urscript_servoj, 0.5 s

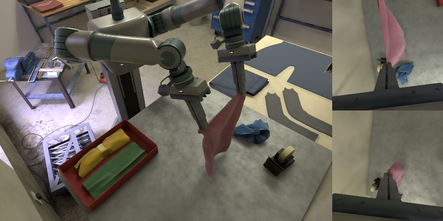R joints 124 13 -118 62 -63 65 119, 823 -71 340, 44 15 -88, -86 -20 -46, 3. L joints 121 27 -105 80 -83 73 -30, 780 150 340, 48 -8 -87, -87 -16 -47, 2. Torso joints 658. Base. Camera 1130 -391 887, -58 35 -73, 56 83 -5
servoj([2.1672, 0.2328, -2.0601, 1.0822, -1.1047, 1.1309, 2.0820]) # right
rq_move(250) # right
servoj([2.1176, 0.4764, -1.8250, 1.3906, -1.4415, 1.2789, -0.5193]) # left
rq_move(250) # left
set_torso([0.658])
set_base([0.000, 0.000, 0.0000])

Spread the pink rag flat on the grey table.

servoj([2.1918, 0.2860, -2.0790, 1.2310, -1.1238, 1.0973, 2.1612]) # right
rq_move(255) # right
servoj([2.1172, 0.5204, -1.8283, 1.5203, -1.4582, 1.2606, -0.4267]) # left
rq_move(244) # left
set_base([0.000, 0.000, -0.0001])
